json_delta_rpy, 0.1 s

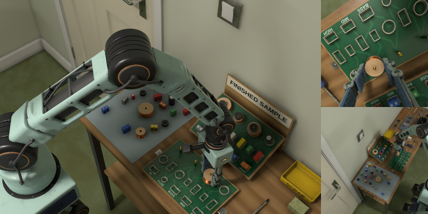R 464 -256 48, 0 0 -100, 27 96 0, 43. Base. Camera -57 -614 1131, 42 48 -77, 74 -67 -1

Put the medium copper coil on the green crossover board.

{"arm": {"position": {"x": 0.1, "y": -0.1, "z": -1.0}, "grip": 0.24}}
